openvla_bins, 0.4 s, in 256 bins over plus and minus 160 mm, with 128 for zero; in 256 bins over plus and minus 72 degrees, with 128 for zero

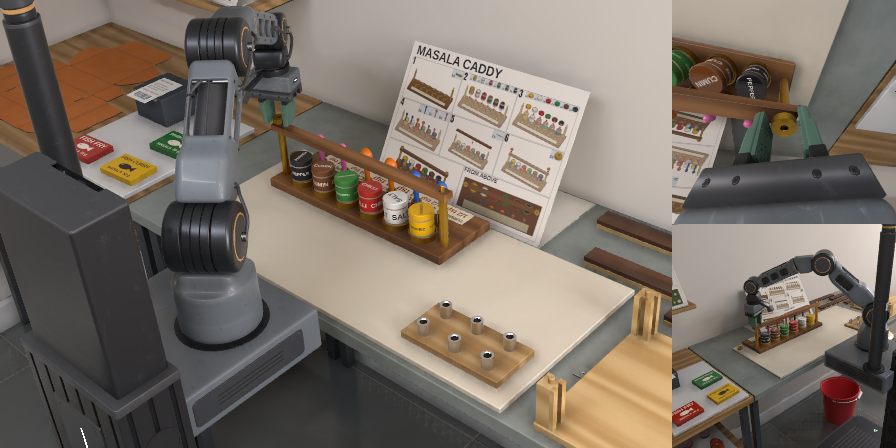R -117 -221 2046, 9 83 55, -91 -15 38, 34. Base. Camera 1096, -9 -83 -55

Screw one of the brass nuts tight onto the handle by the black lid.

128 127 128 128 128 128 0 128 128 128
